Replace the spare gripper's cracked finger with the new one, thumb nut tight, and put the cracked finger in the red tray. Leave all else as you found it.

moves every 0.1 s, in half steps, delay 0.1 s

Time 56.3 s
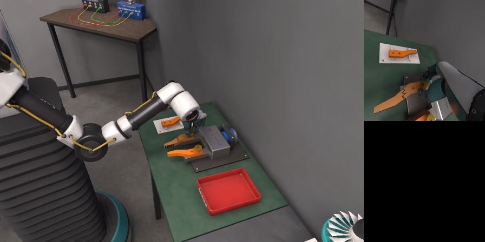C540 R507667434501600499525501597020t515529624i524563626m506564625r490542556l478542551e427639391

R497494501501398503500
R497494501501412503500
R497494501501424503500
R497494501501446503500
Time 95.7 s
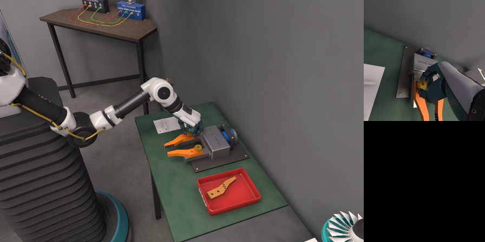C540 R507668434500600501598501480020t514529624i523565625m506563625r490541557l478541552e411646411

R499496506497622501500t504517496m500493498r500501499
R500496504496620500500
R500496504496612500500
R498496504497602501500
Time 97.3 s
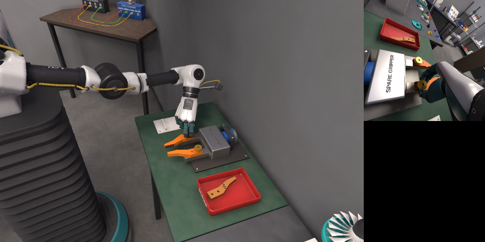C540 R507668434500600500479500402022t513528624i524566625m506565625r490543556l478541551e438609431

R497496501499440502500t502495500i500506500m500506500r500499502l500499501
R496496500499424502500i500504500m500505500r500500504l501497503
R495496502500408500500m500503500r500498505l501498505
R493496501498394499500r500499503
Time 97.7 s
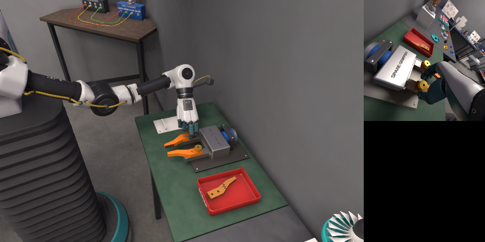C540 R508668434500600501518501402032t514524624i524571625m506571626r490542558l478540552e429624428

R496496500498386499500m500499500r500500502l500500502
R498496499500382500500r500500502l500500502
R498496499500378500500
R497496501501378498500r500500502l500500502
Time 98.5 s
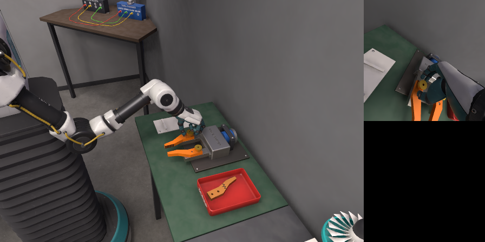C540 R507668434500600499597500524033t515523624i524571625m506571626r490541565l479539559e413647405

R497496501502380501500
R497494501501380503500r500499501
R497494501503380503500
R499494502503386503500
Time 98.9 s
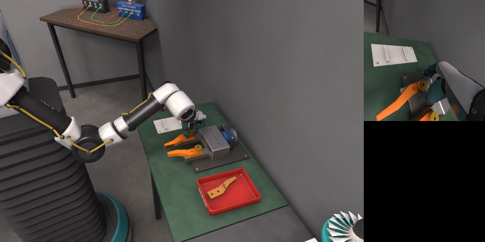C540 R507668434501600498538501593033t515523624i524571625m506571626r490540566l478539560e425641391

R498494499503396503500
R497494501501404503500
R497492501502418501500
R497492503502434501500
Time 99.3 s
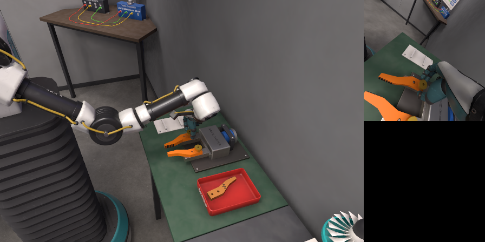C540 R507668434500600499467501595033t515523624i524571625m506571626r490540566l478539560e440627396

R496494500500446500500
R494494499500458500500
R496494500500476500500
hold
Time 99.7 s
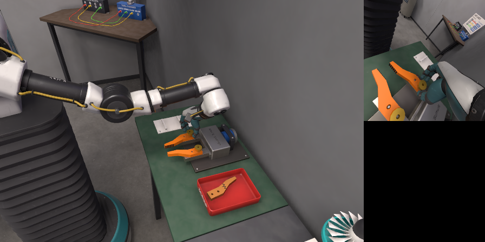C540 R507668434500600500439500579033t515523624i524571625m506571626r490540566l478539560e448612405

R496496500
hold
hold
R496496500498504499500t500505500i500495500m500494500
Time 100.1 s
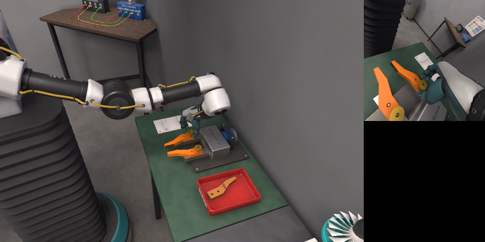C540 R507668434500600500436500577033t515523624i524571625m506571626r490540566l478539560e449609406

R496496500498506499500
R496496500500508500500t500505500i500495500m500494500
R496496500500508500500t500505500i500495500m500494500
R496496500500508500500t501500500i500495500m500497500
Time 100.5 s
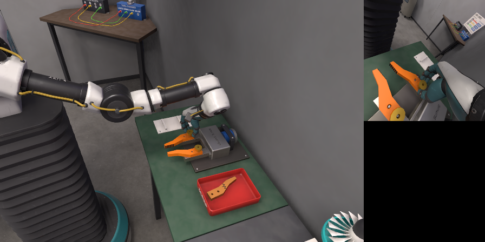C540 R507668434500600500439500579024t514527625i524566626m506565626r490540566l478539560e448612405

R496496500500512500500t501503499i500498500m500498499
R498498499501530498500t502511497i499497498m500495497r500500498l501501498
R498498499501552498500t502518495i499494497m500492496r500500497
R496496498500570500500t502518495i498492498r500500497l501500497
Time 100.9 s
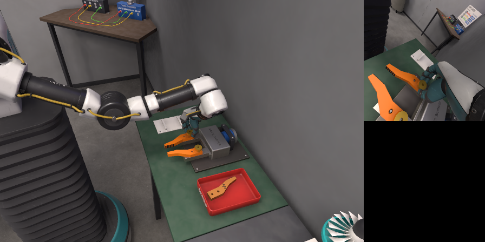C540 R507668434500600500448500585022t514527624i524565626m506564626r490540566l479539559e446617402

R496496500500584500500i498492498m500491497r500500497l501500497
R495496502500596500500r500500497
R495496502501608498500r500500497l500500498
R497496503501616498500m499491496r500500497l500500498
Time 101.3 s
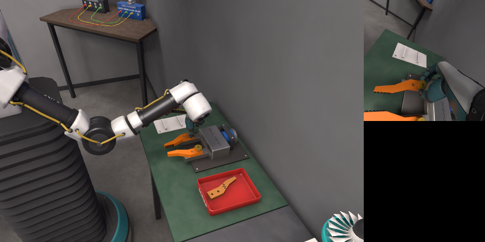C540 R507668434500600500511501599020t514529624i523565625m507564626r490540561l479539555e434633392

R497496503500618500500
R497496503500616500500t504517495r500501497l500501498
R497496503498616499500
R497496503496614498500
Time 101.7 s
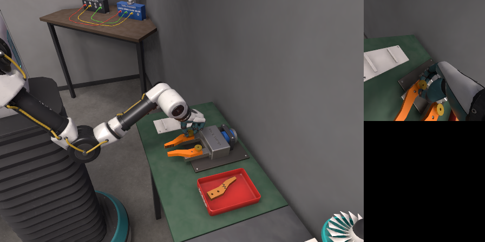C540 R507668434499600501574500567020t514529624i523565625m506563625r491540558l479540553e419645394

R497496503496616498500r499501499l500501499
R497496503498618499500
R497496505498622499500
R497496505497622501500t502516495r500502499l500501499
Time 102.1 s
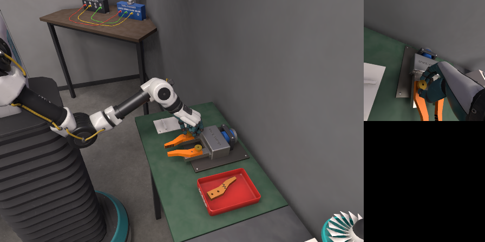C540 R507668434500600501598501482020t515529624i523565625m506563625r490541557l478541552e411646411

R497496505496620500500
R498496504496620500500
R498496504497614501500
R498494504498606499500
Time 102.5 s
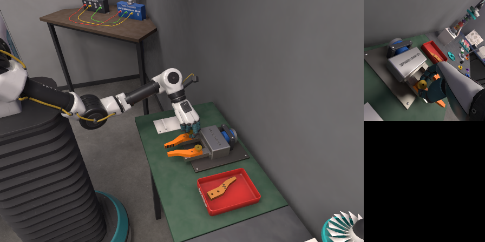C540 R507668434500600501560500420020t514529624i523564625m506563625r490543556l478542551e419636424

R498494504497592501500
R498494504499572502500
R499494502499558502500
R497494501500550500500
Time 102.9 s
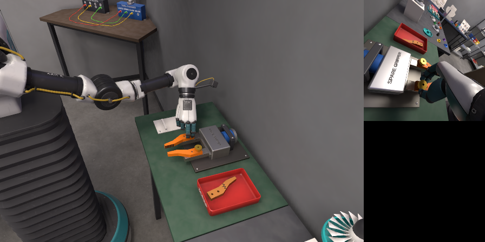C540 R507668434500600500495500400020t513529624i523565625m506564625r490543556l478542551e433619429

R497494501500532500500t505516496
R497494501500514500500
hold
hold
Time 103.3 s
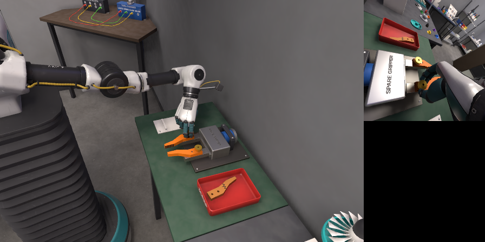C540 R507668434501600500475500403020t513529624i523565625m506564625r490543556l478542551e439607431

R497494501499496502500t504513496i500493498m500493497
R497494501499490502500t501505499i500497499m500497499
R499496502500470500500t500499500i500501500m500501500
R497496503502450501500t500497500i499503500m500503500
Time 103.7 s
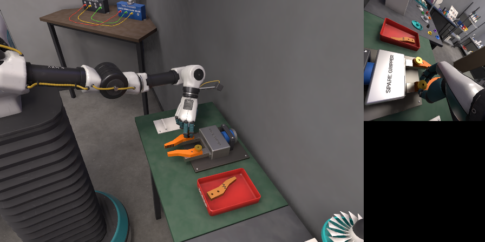C540 R507668434500600500479500402022t513528624i524565625m506564625r490543556l478542551e439608431

R495496502499436502500t500495500i499505500m500504500
R495494502499420502500t501495500i500505500m500506500r500499502l500499501
R497496501500408500500t501497500r500498506l501498505
R496498500500394500500m501502500r500499504l500498504
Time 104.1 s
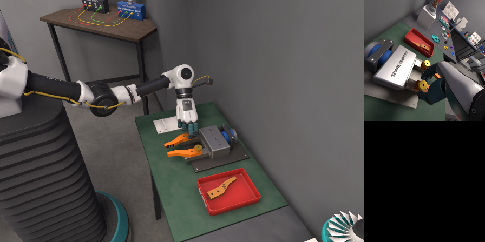C540 R507668434500600500519500402031t513524624i523570625m506569625r490543556l478542551e428625428

R496496500498386499500t501500500r500497504l501498506
R496496500498380499500r500498504
R498496499501380498500l501500504
R498496499500378500500
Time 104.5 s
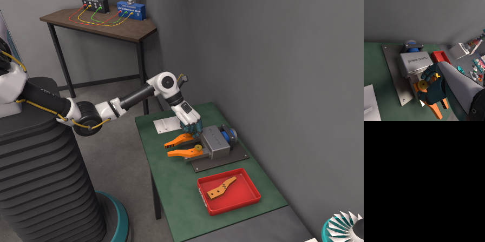C540 R507668434499600500588500453034t515523624i523571625m507571625r490539563l479539558e414641420

R500496500500378500500r500500502l500500501
R499496502500380500500r500501501
R497496503502380501500r500501501
R497496503502380501500
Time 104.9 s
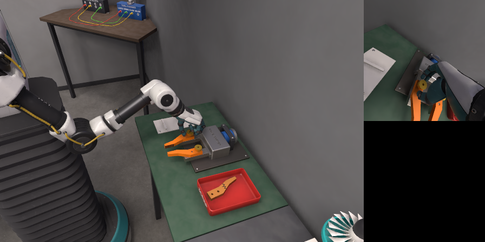C540 R507668434500600498593500536034t515523624i523571625m507571625r490540565l479539560e413647405

R497496501504380502500
R500496500503380503500
R500494500501382503500
R497494501501388503500
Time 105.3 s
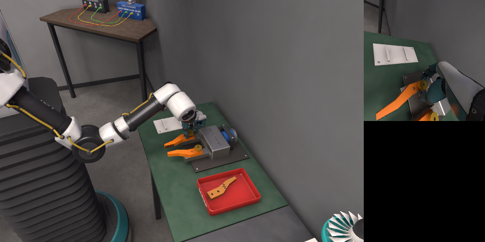C540 R507668434501600499536501593033t515523624i523571625m507571625r490540566l479539560e425641391

R497494501503396503500
R497492501503404503500
R497492501502420501500
R495494502500436500500
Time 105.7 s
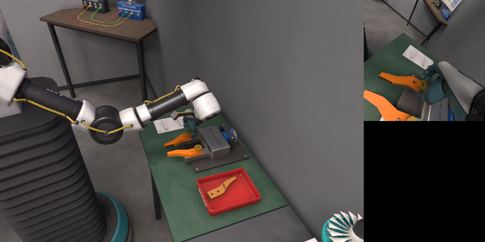C540 R507668434500600500466500594033t515523624i523571625m507571625r490540566l479539560e440626397

R496494500500446500500
R496494500500460500500
R496494500500480500500
R494496499498494499500
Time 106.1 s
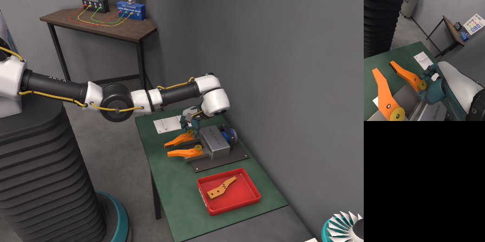C540 R507668434500600500437500577033t515523624i523571625m507571625r490540566l479539560e448611405

hold
hold
Rt500501500i500499500m500498500
R497496501500504500500t500504500i500496500m500495500
R497496501500506500500t500504500i500496500m500495500
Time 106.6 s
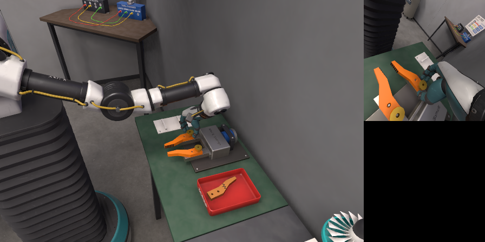C540 R507668434500600500436500577033t515523624i523571625m507571625r490540566l479539560e448611406

R496496500500508500500t500504500i500495500m500494500
R496496500500508500500t500504500i500495500m500494500
R496496500500508500500t500499500i500495500m500494500
R496496500500510500500t501500500i500499500m500498499
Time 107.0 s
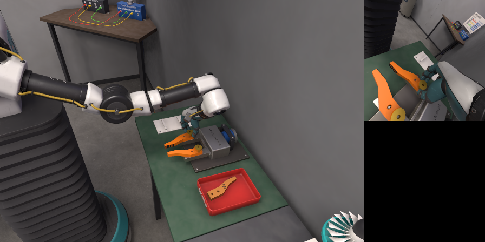C540 R507668434500600500440500580024t515526624i523565625m507564626r490540566l479539560e447613405

R496498498500530500500t501507498i500498499m499496498l500500499
R498498499500552500500t502515496i499496498m499494497r500500497l501500497
R496498498500570500500t502519495i499493498m499492497
R496496500501586498500t502517496i499492498r500500497l501501497
